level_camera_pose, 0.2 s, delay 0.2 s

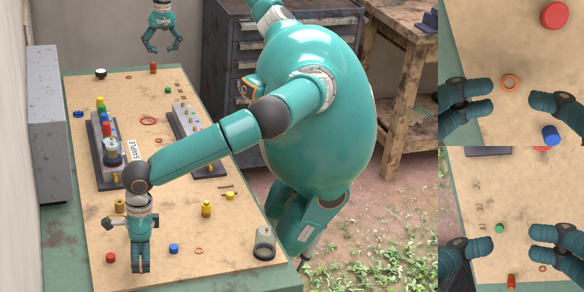R -158 773 1873, 0 100 0, -96 0 -27, 32, tips 0 -25 129, 12 24 130, -12 24 130. L -137 936 1020, 0 100 1, -10 -1 99, 32, tips 0 25 129, 12 -24 131, -12 -24 131. Base. Camera 973, 2 52 85, 100 -5 0
R460693718500600500404500473032t500500500i500500500m500500500 L466734505500600501490499599032t500500500i500500500m500500500 B500500500

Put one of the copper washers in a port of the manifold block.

Rt500500501 L466741505500600501489499599032t500500501
